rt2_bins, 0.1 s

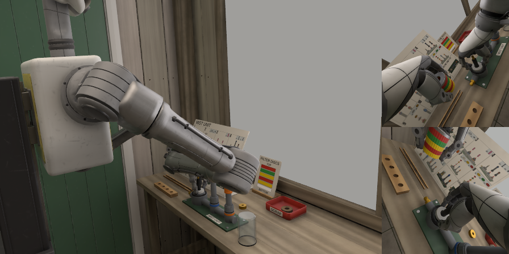R 519 116 68, 1 0 -100, 87 50 1, 35, tips 14 23 134, 25 75 135, 7 74 135, -12 46 61. L 518 251 161, 4 -2 -100, -87 49 -5, 34, tips 14 -24 134, 26 -75 135, 7 -75 135, -11 -47 60. Base. Camera -111 -901 585, 50 84 -21, 85 -53 -7

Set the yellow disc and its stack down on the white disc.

0 128 128 128 128 128 128 204 128 127 129 128 128 128 128 128 128 128 128 128 128 128 128 128 128 128 208 128 128 128 128 128 128 128 128 128 128 128 128 128 128 128
